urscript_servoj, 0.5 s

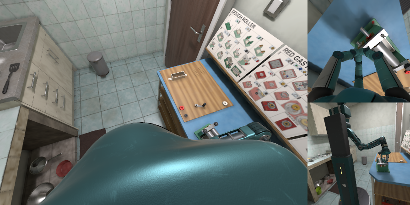R joints 93 29 82 -36 -91 -123, -13 -479 123, 0 -1 -100, 93 38 0, 0, tips 0 -6 151, 5 3 152, -6 3 151. Torso joints 756. Base. Camera 88 -20 812, 45 -16 -88, -34 -94 0
servoj([1.6273, 0.5092, 1.4366, -0.6227, -1.5915, -2.1402])
rq_move(255)
set_thumb([0.000, -0.006, 0.151])
set_index([0.005, 0.003, 0.152])
set_middle([-0.006, 0.003, 0.151])
set_torso([0.756])
set_base([0.000, 0.000, 0.0000])

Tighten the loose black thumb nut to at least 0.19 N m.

servoj([1.5928, 0.4698, 1.5488, -0.5866, -1.5957, -2.2619])
set_thumb([0.000, -0.015, 0.150])
set_index([0.011, 0.006, 0.150])
set_middle([-0.012, 0.006, 0.150])
set_base([0.000, 0.000, 0.0011])
